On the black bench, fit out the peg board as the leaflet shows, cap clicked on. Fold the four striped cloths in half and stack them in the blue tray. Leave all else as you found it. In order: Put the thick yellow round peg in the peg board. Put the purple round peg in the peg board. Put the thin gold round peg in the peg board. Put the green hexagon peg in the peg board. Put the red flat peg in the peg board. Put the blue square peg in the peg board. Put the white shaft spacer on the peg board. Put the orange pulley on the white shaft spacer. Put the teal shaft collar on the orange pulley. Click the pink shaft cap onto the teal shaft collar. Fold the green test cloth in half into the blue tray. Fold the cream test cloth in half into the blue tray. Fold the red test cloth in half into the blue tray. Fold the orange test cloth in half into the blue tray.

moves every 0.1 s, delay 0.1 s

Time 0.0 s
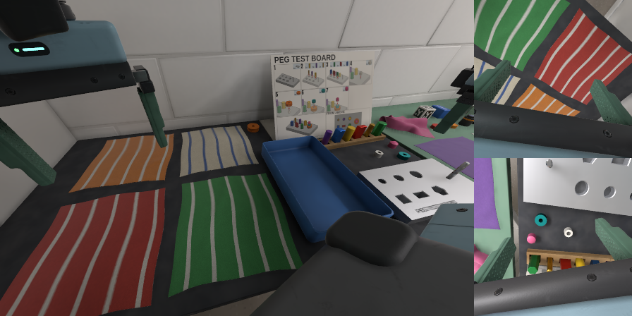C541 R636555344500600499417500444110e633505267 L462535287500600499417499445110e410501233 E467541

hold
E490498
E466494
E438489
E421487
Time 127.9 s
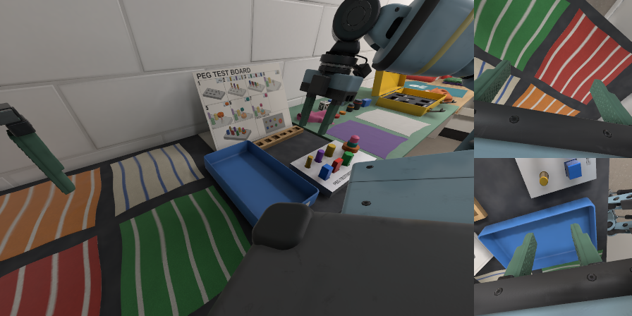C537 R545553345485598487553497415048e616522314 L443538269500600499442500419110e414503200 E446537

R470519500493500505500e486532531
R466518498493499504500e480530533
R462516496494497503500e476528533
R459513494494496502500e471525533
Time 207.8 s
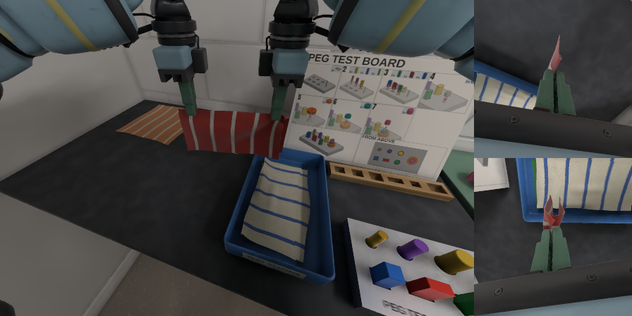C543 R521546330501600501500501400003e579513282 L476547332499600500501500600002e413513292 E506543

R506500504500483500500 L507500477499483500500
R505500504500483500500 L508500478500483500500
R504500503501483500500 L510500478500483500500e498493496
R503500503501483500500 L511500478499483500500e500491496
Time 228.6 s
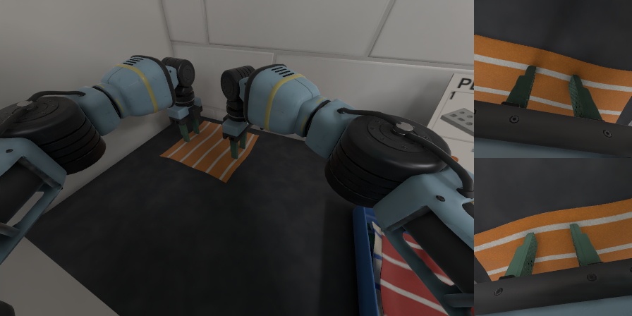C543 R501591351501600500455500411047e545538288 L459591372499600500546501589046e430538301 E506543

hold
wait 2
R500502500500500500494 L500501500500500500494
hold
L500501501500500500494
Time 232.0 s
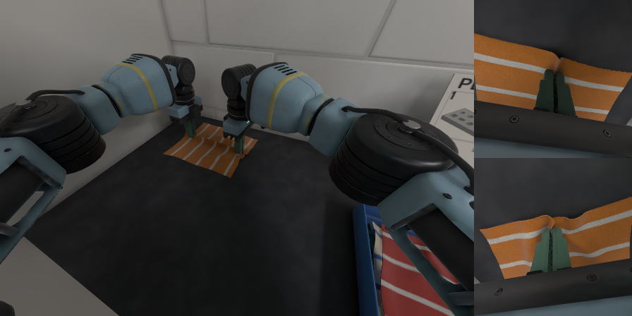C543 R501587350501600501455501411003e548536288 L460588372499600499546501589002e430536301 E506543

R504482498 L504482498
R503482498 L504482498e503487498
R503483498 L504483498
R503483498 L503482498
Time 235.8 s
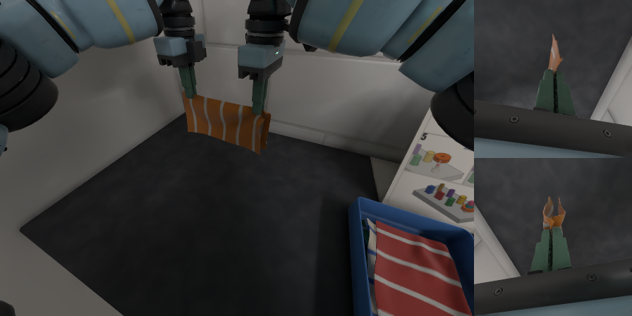C543 R511546335501600500454500411003e565513283 L471547356499600499545501589002e429514295 E506543

B472474490
B468470488
B465467486
B464466485
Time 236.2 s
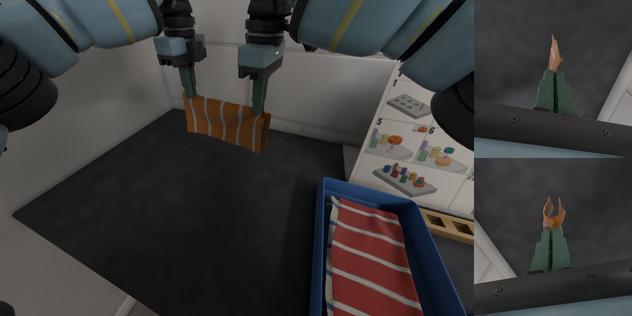C543 R511546335501600500454501411003e565513284 L470546356499600499545501589002e429515296 E506543

B464466486
B465466486
B467468487
B470472488
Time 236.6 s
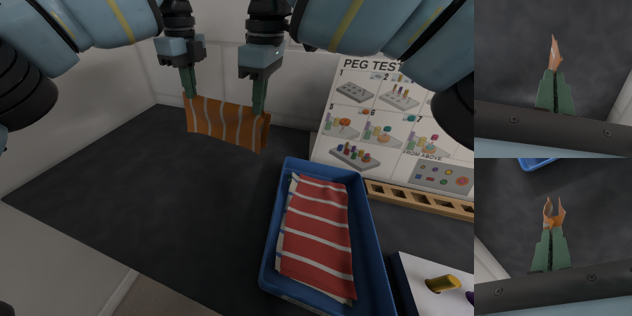C543 R511546335501600500454501411003e565513284 L470546356498600500545501589002e429515296 E506543

B475477490
B480482492
B486487495
B493493498
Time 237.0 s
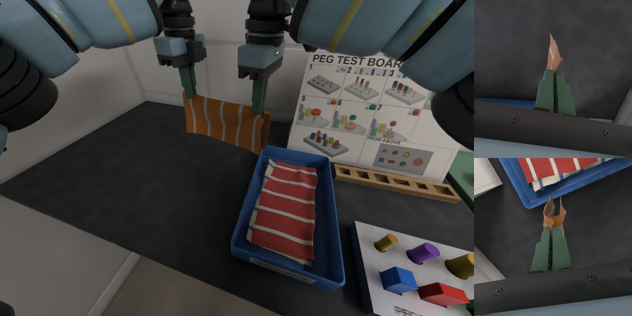C543 R511546335501600501454501411003e565514284 L470546356498600500545501589002e429515296 E506543

hold
hold
hold
hold
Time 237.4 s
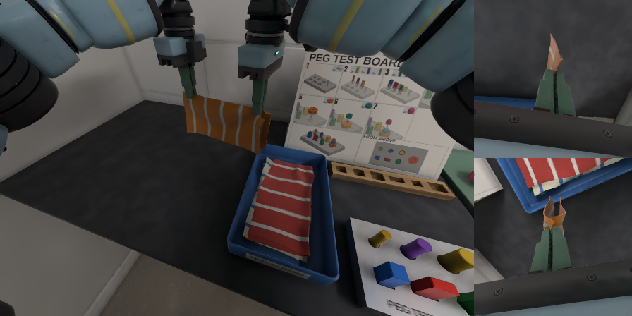C543 R511546335501600500454501411003e565513284 L470547356499600499545501589002e429515296 E506543

hold
hold
hold
hold
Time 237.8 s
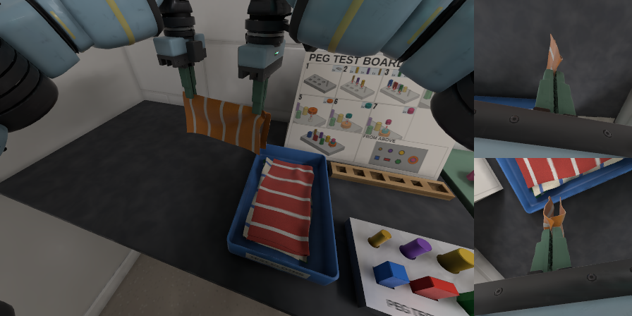C543 R511546335501600500454501411003e565513284 L470546356499600500545501589002e429515296 E506543

hold
hold
hold
hold
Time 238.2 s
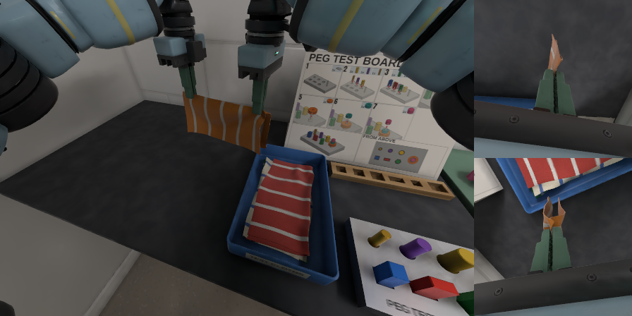C543 R511546335501600500454501411003e565513284 L470546356499600500545501589002e429515296 E506543

hold
hold
hold
hold
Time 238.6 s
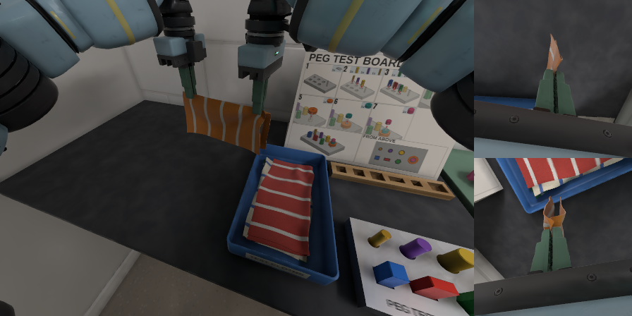C543 R511546335501600500454501411003e565513284 L470546356499600500545501589002e429515296 E506543

hold
hold
R501500500500499500500 L500500498500499500500
R502500500500497500500 L500500496500497500500
R504500500500495500500 L501500492500494500500
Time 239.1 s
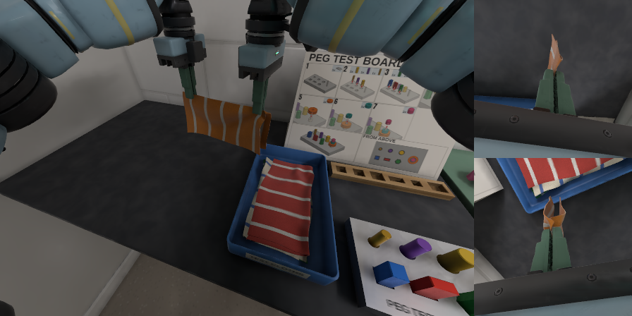C543 R512546335501600500456501410003e565514284 L470546356498600500544501590002e428515296 E506543

R506500500500492500500 L502500488500492500500
R509500500500489500500 L502500484500489500500
R510500501500487500500 L502499480499487500500
R510500501500485500500 L504500477499485500500
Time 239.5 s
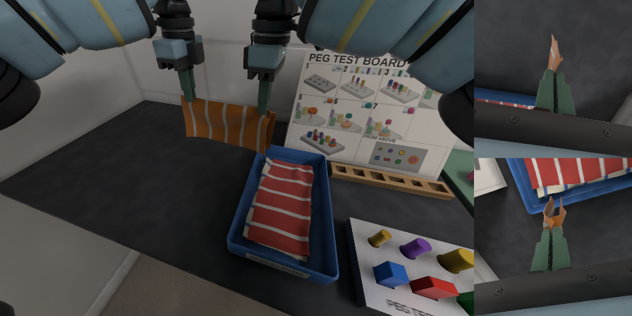C543 R515546335501600500470500404003e568514284 L471546349498600500529501596002e422515295 E506543

R510500501500484500500 L505500476500484500500
R510500501500483500500 L505500475500484500500e485496495
R509500501500483500500 L506500475499483499500e488494495
R509500501501484500500 L507500475499483499500
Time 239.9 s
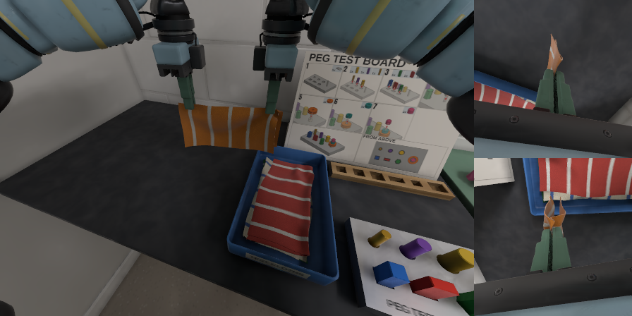C543 R519546336500600500495500400003e571515284 L474546338499600499505501600002e415513293 E506543

R508500501501484500500 L508500475499483500500
R506500501500483500500 L509499475499484500500
R506500501500483500500e504498499 L510500476500484500500
R505501501500484500500 L510500476500483500500
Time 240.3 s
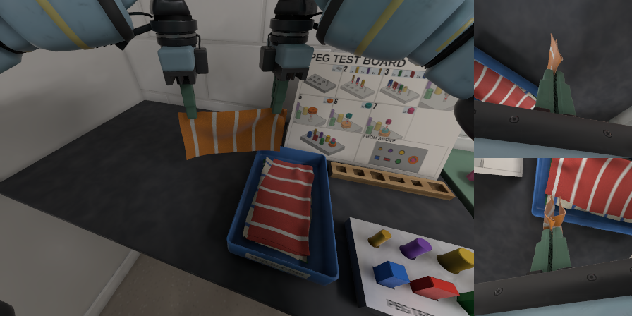C543 R522546336500600501520501402003e574516284 L477546328499600499481501598002e412512291 E506543

R505500501500484500500 L511500475499483500500
R503500501500483500500e502496498 L512500476499484500500
R502500500500483500500 L513500477500484500500
R502500499501484500500e504496498 L514500476500483500500
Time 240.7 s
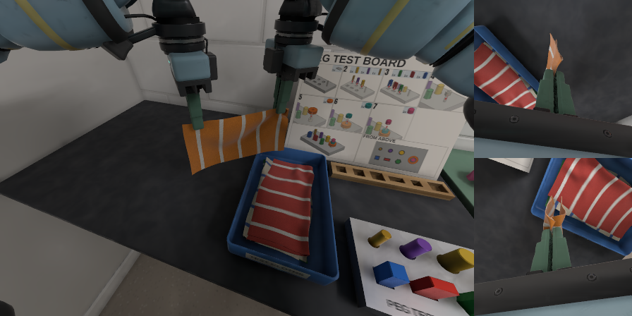C543 R524546337500600500543500410003e575515283 L482546317499600499457501590002e412509290 E506543

R502500500501484500500 L514501477499483499500
R501500500500484500500 L515500477499484499500
R499501499500484500500 L516500478500484500500e507488496
R499500498500483500500 L516500478500483500500
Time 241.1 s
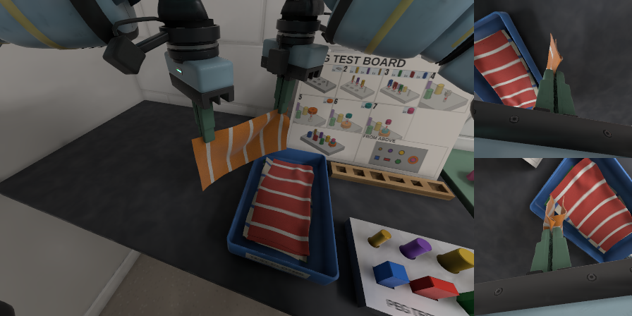C543 R524546336500600501564501423003e576515283 L489547307500600499436501577002e415506289 E506543

R499499497500483500500 L517500479500483500500
R498500497500484500500 L517500479499484500500
R497500497500484500500 L518500480499484500500
R497500496500484500500 L518500481500483499500e514495500
